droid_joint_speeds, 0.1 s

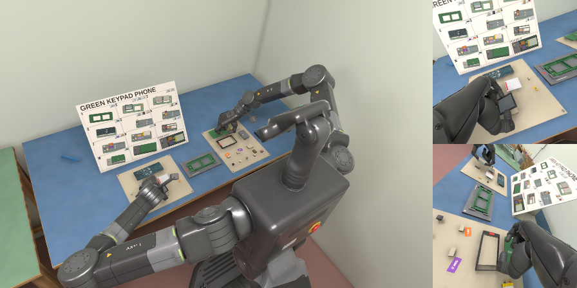R joints -66 147 32 87 -10 26 101, 516 -178 47, 0 0 -100, 35 93 0, 13, tips 17 28 106, 18 67 108, 6 44 74, -10 40 66, -22 39 60. L joints 50 75 -76 129 33 -44 83, 385 221 24, 1 -36 -93, -100 -4 1, 19, tips 17 -23 107, 17 -69 108, 6 -44 67, -10 -41 60, -22 -40 54. Torso joints 294. Base. Camera -212 437 1015, 53 -41 -74, -54 -84 9

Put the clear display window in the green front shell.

[0.00, 0.00, 0.00, 0.01, 0.00, 0.00, 0.00, 0.87, 0.000, 0.000, 0.000, 0.000, 0.000, 0.000, 0.000, 0.000, 0.000, 0.000, 0.000, 0.000, 0.000, 0.000, 0.000, 0.24, -0.86, -0.06, -0.09, -0.13, -0.96, 0.10, 0.95, 0.000, 0.000, 0.000, 0.000, 0.000, 0.000, 0.000, 0.000, 0.000, 0.000, 0.000, 0.000, 0.000, 0.000, 0.000, 0.000, 0.000, 0.000, 0.00]
